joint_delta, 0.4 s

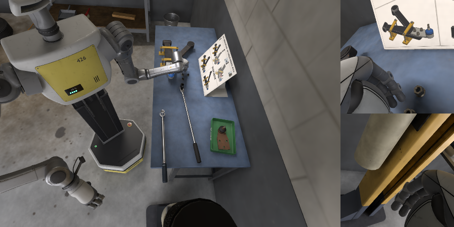R joints 43 69 -87 134 8 -63 90, 486 -226 145, 0 0 -100, 99 17 0, 43, tips 14 21 134, 25 81 135, 7 80 136, -11 81 131. L joints -16 6 59 107 -9 -78 45, 77 718 46, 0 0 -100, 24 -97 1, 24, tips 15 -30 134, 26 -70 135, 7 -70 135, -11 -44 72. Torso joints 873. Base. Camera 713 -31 1025, -35 36 -87, 63 77 7

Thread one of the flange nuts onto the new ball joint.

R500500500500500500500501t500499500m500500500r500500500 L501501499495496504501499t500500499i500500500m500500500r501500499 B500500500
